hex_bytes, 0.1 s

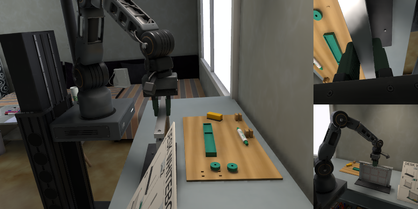R -4 240 637, 0 100 0, -100 0 8, 23. Base. Camera 446, -3 33 94, 100 9 0

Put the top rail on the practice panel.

7FB7FD811800800800FEA800800800
